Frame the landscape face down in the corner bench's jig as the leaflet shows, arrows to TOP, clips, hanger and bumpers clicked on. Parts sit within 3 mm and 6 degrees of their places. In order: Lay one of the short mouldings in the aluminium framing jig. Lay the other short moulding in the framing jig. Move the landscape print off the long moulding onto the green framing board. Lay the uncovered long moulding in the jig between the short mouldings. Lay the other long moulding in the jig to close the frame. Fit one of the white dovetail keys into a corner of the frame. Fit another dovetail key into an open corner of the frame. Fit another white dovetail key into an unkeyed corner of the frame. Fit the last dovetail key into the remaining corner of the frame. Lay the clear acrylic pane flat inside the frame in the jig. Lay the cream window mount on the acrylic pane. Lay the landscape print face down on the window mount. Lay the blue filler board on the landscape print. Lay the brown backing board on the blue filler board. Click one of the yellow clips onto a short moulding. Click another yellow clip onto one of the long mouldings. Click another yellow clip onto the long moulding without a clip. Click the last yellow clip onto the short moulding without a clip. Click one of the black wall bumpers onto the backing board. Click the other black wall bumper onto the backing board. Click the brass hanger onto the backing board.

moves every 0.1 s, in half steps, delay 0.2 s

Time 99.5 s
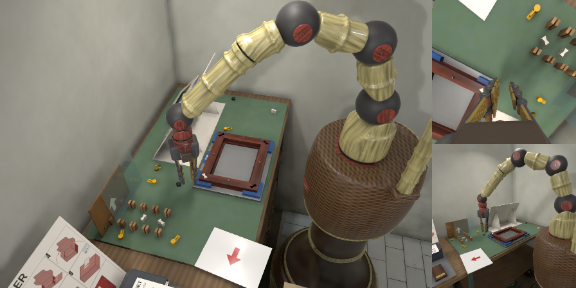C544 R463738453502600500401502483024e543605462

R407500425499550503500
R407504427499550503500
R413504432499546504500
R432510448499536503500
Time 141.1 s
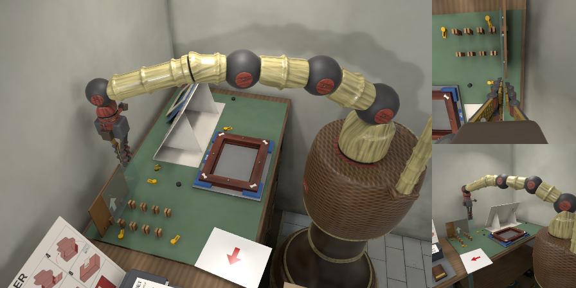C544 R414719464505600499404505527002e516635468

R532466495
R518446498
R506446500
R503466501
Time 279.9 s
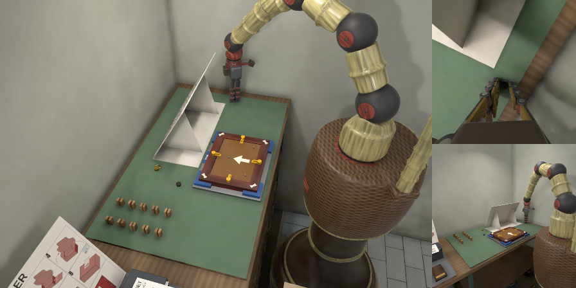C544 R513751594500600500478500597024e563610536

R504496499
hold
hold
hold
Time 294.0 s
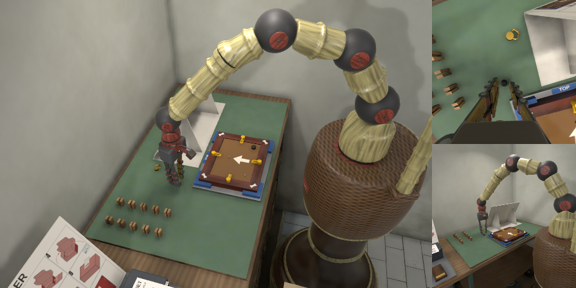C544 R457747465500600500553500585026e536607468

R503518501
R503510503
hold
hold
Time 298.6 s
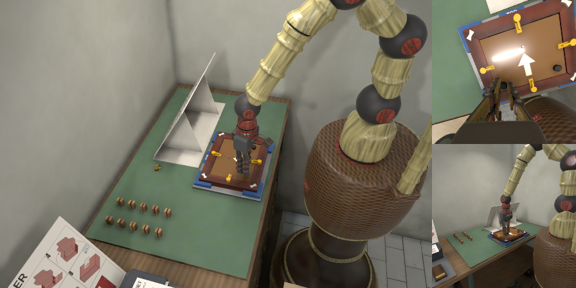C544 R519739467501600500552499585015e574581470

R504506501
R503504501
R501504502
R501504502
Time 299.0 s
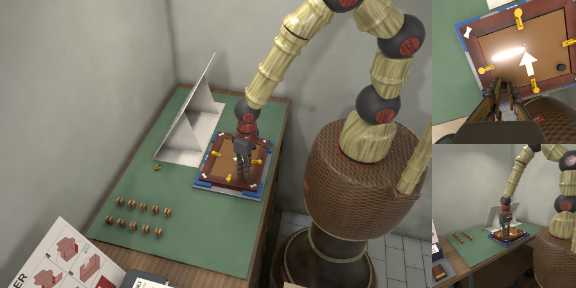C544 R519741467501600500552500585015e573582470

R501504502
hold
R501504502
hold
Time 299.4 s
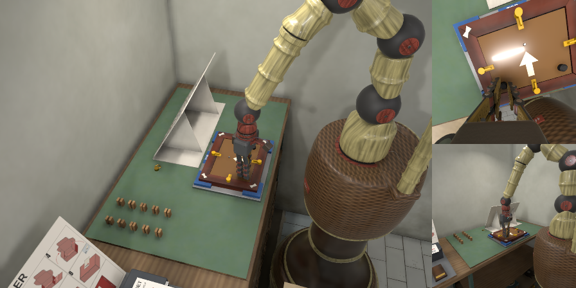C544 R519742467501600500552499585015e572583470

hold
R505504502
R505510502
R505514502
R507518502
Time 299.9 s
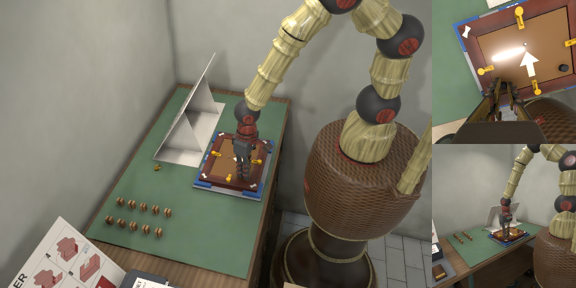C544 R519742467501600500552500585015e572583470

R507522502
R507524502
hold
hold
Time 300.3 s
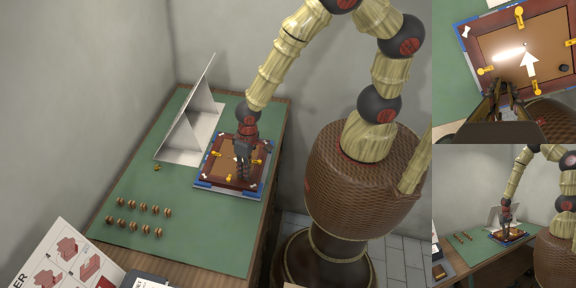C544 R519743467500600500552500585015e571583470

R505510502
R503500501499500498510
R503498501
R503498501
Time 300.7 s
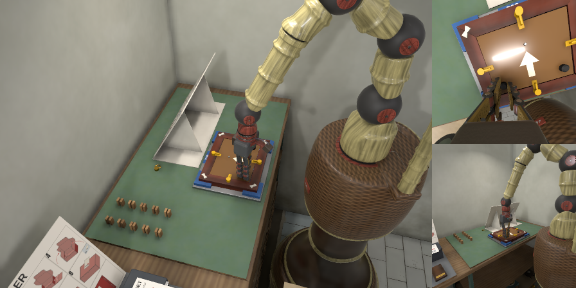C544 R519743467501600500552500585015e571583470

hold
hold
hold
hold
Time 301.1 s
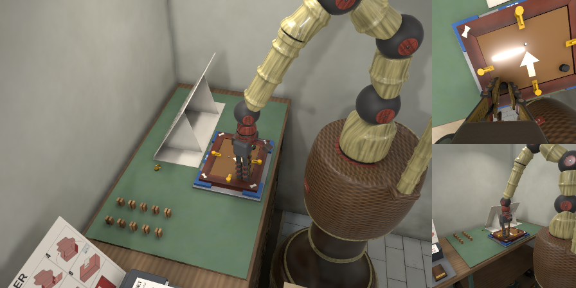C544 R519743467501600500552499585025e572583470

hold
hold
R503476501
R496458501500502500505
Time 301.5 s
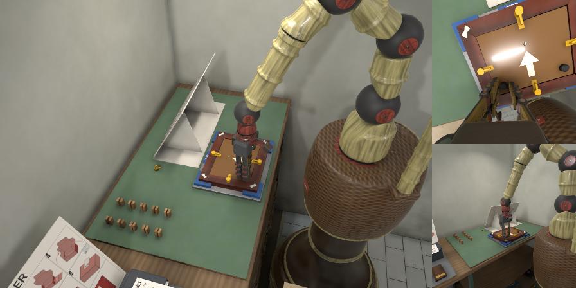C544 R519743467501600500552500585025e572583470

R470452500501512502500
R442466500500522500500
R410480499500534500500
R391488499500542500500
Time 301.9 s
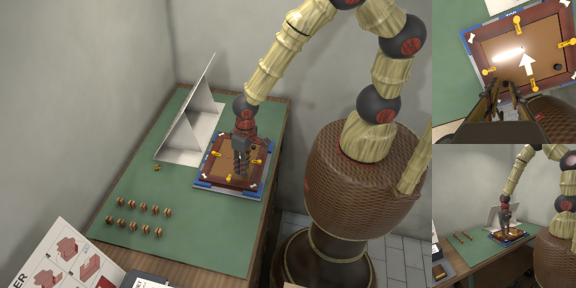C544 R514735467500600500559500581026e574581470

R382492498500546500500
R382490498499546503500
R387488499499546503500
R387488499501546502500
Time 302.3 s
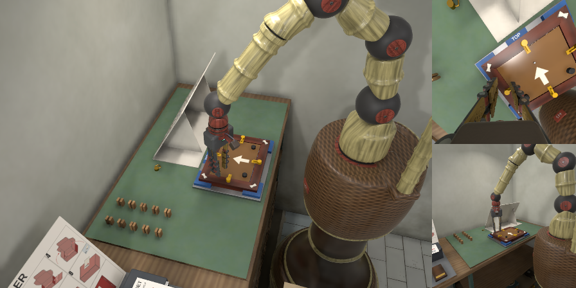C544 R490734466502600500580499560030e561587469

R384488498501546502500
R384492498501546502500
R384496508499546504500
R389502522501546504500
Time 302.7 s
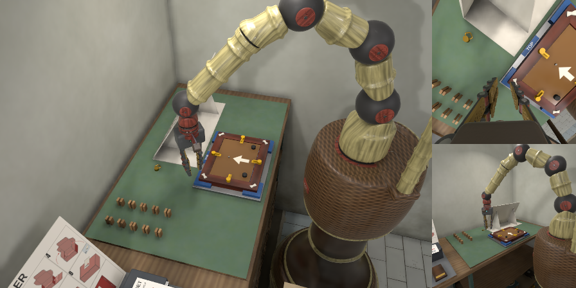C544 R467732466502600500595498531030e547595469

R399514543501546502500
R409524561499544503500
R423532575499540504500
R436532575499534504500
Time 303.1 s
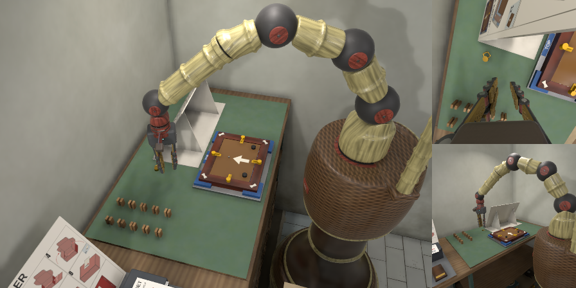C544 R445735473502600500600498500030e533608472

R455536559501524502500
R474536539501516502500
R489534517
R498524505
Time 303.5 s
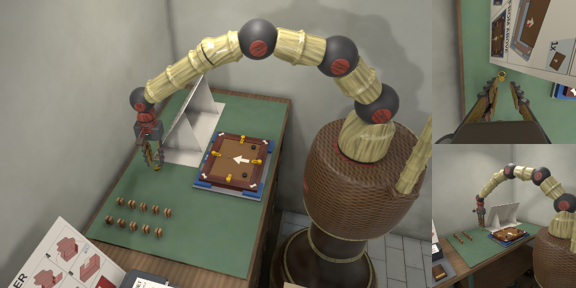C544 R435743484501600500598498481030e525619478

R504512501
hold
hold
hold
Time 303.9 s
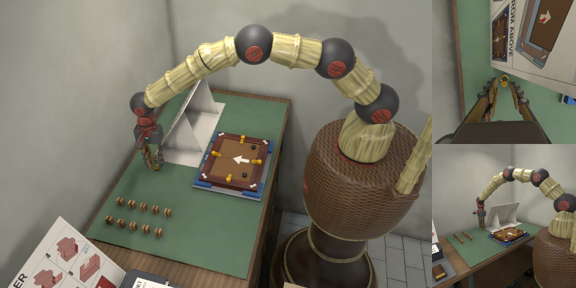C544 R434747485500600500598500480030e524621479

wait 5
R504496499
hold
hold
R502496499
hold
hold
R502506499500504500500
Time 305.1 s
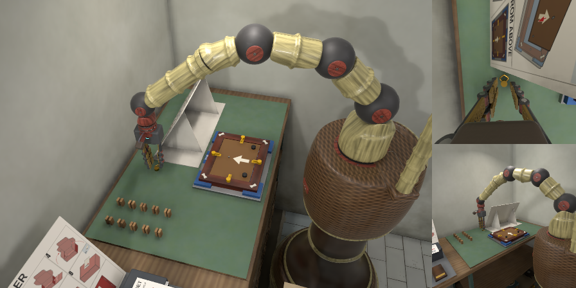C544 R434747485500600500598500480030e524621479

R502516499500508500500
R504520499
R502516499
R502506499501502502500
hold
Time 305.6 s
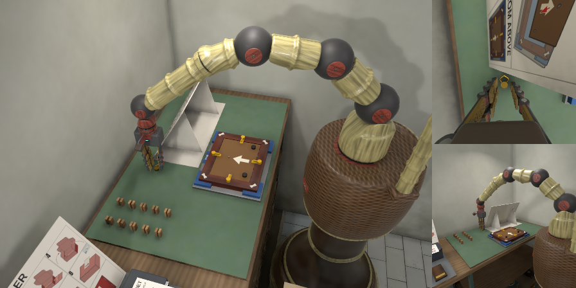C544 R434750485501600500597500477030e523624478

hold
R504496501500500500470
hold
hold
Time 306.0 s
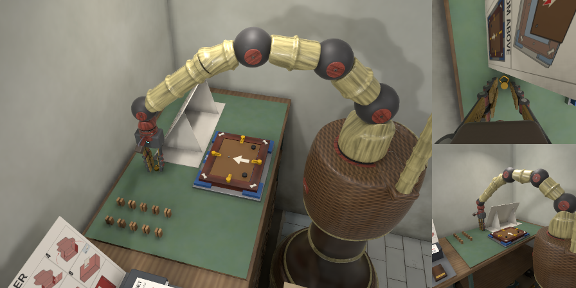C544 R434751485500600500597500476030e523624478

hold
hold
hold
hold
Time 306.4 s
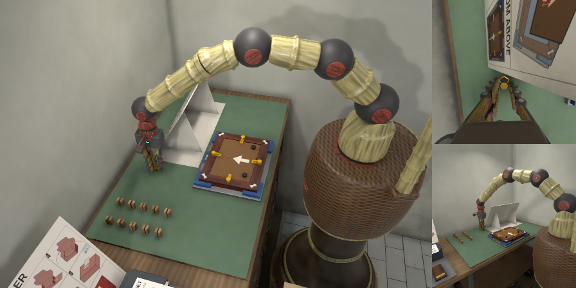C544 R434751485500600500597500476017e523624478

hold
hold
hold
R507478491500496500500
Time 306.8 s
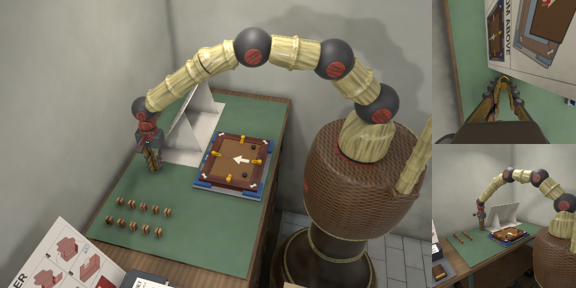C544 R434751485500600500597500476016e523624478

R513458478500492500500
R527440452500484500500
R547438430500474500500
R571444427500458500500
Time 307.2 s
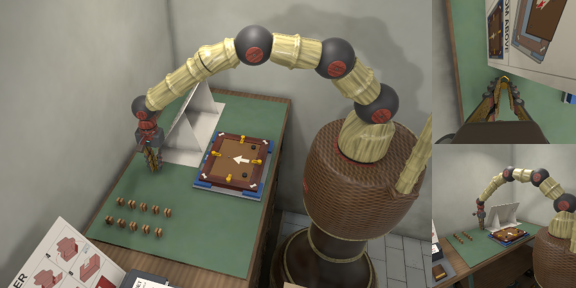C544 R436746482500600500598500479016e527618476

R591450439499444498500
R606464459499434498500
R611472477499430498500
R613480495499428498500
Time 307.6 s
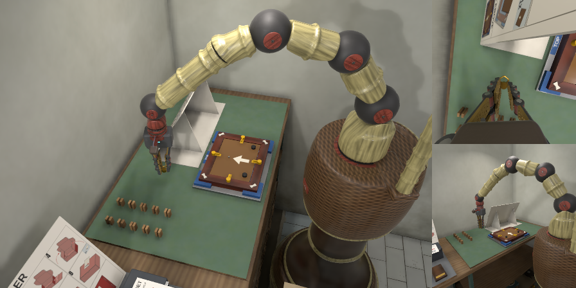C544 R450736468499600501599501510016e539602470

R612480508499428496500
R610484528501428497500
R606486546501428497500
R602490565501430497500
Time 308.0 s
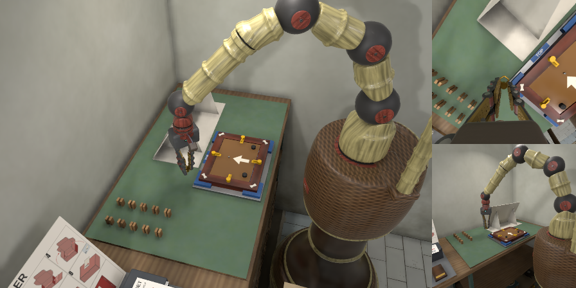C544 R472732467499600500582501557016e554591470

R596490578499432498500
R590492584501436497500
R581494581502442499500
R563504562502454499500
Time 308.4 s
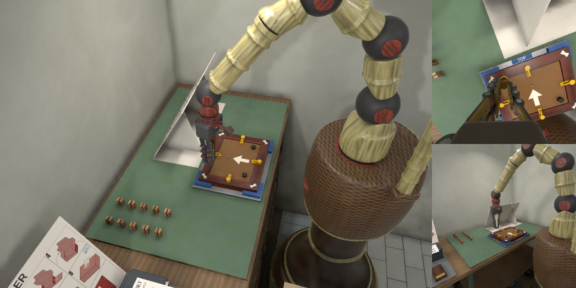C544 R492730480499600499547502588016e566583477

R543516542502468499500
R523524522501484497500
R509526507
R501514502
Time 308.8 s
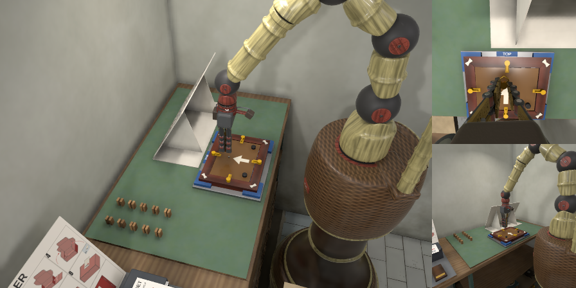C544 R504732491499600499519501598016e570582481

hold
R503494501501500502500
hold
hold
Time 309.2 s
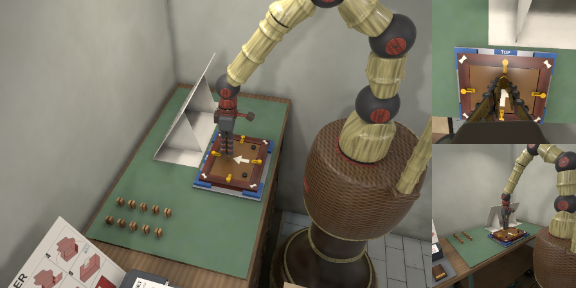C544 R504735491500600499519501598016e569583481

hold
hold
hold
hold
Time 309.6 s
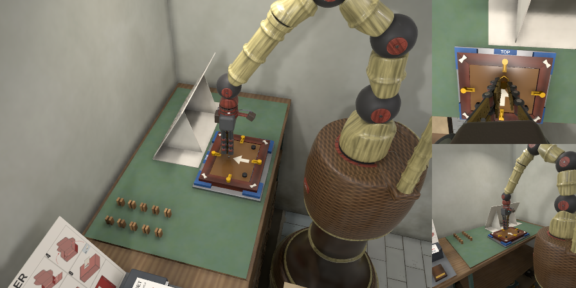C544 R504735491499600499519501598016e569583481

R506506498
R508516497499500498500
R508520497
R504516499
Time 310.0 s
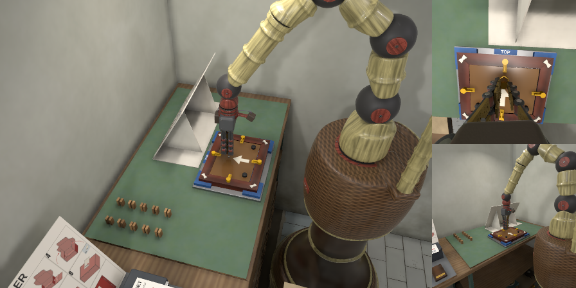C544 R504737491500600499519501598016e568584481

R504512499
R504508501
R504504501
R503502501
